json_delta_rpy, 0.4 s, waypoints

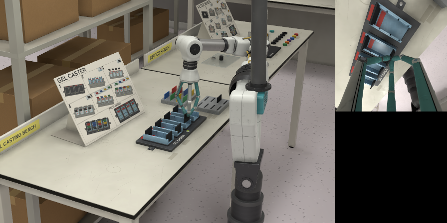R 313 -315 973, 0 9 -100, -98 21 2, 0, tips 0 -8 198, 4 4 198, -3 4 199. Base. Camera -172 1802 1953, 24 -88 -41, -96 -27 1

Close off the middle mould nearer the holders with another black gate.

{"arm": {"position": {"x": 1.3, "y": 3.0, "z": -11.6}, "rotation": {"roll": -3.6, "pitch": 0.6, "yaw": 0.0}, "grip": 0.23, "thumb": {"thumb_x": 0.0, "thumb_y": 25.2, "thumb_z": -11.6}, "index": {"index_x": -31.7, "index_y": -18.8, "index_z": -18.4}, "middle": {"middle_x": 30.4, "middle_y": -19.4, "middle_z": -19.1}}, "base": {"forward": 0.0, "left": -0.2, "turn_left": 0.0}}
